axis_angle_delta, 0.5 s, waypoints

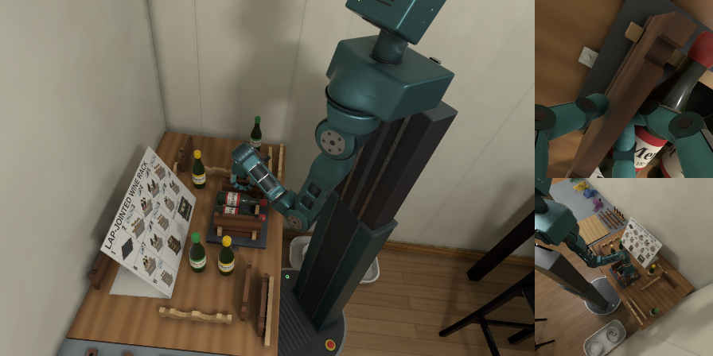R 151 -330 110, -2 -2 -100, 55 84 -3, 10, tips 0 -24 153, 7 4 152, -7 4 149. Base. Camera 568 420 1026, -40 -58 -71, -87 49 10

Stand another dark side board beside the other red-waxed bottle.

position: 0.0 -0.3 3.0; rotation: 0.99 -0.02 0.16 0.2; gripper: 5.2; thumb: 0.0 -1.3 -0.1; index: 2.2 1.3 0.0; middle: -2.0 1.1 0.3
base: 0.1 0.0 0.0
